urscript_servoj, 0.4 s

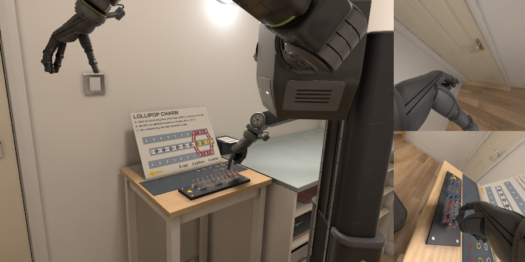R joints -67 19 35 122 66 -42 -46, 136 -400 67, -9 -5 -100, 97 23 -10, 0, tips 27 65 79, 24 92 102, 5 34 54, -8 31 49, -19 32 46. L joints 123 28 -112 98 83 -67 72, 569 71 460, 0 0 -100, -100 0 0, 81, tips 13 10 103, 18 -89 104, 3 -89 105, -11 -90 102, -24 -88 86. Torso joints 859. Base. Camera 238 682 466, 7 -97 -23, -100 -8 1
servoj([-1.1617, 0.3299, 0.6059, 2.1225, 1.1483, -0.7283, -0.8040]) # right
rq_move(255) # right
set_thumb([0.027, 0.065, 0.079]) # right
set_index([0.024, 0.092, 0.102]) # right
set_middle([0.005, 0.034, 0.054]) # right
set_ring([-0.008, 0.031, 0.049]) # right
set_little([-0.019, 0.032, 0.046]) # right
servoj([2.1528, 0.4844, -1.9568, 1.7108, 1.4496, -1.1695, 1.2617]) # left
rq_move(0) # left
set_thumb([0.013, 0.010, 0.103]) # left
set_index([0.018, -0.089, 0.104]) # left
set_middle([0.003, -0.089, 0.105]) # left
set_ring([-0.011, -0.090, 0.102]) # left
set_little([-0.024, -0.088, 0.086]) # left
set_torso([0.859])
set_base([0.000, 0.000, 0.0000])

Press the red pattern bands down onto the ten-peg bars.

servoj([-1.1448, 0.4125, 0.6763, 2.0111, 1.3959, -0.9225, -1.2330]) # right
set_ring([-0.008, 0.031, 0.050]) # right
set_base([0.000, 0.000, -0.0003])
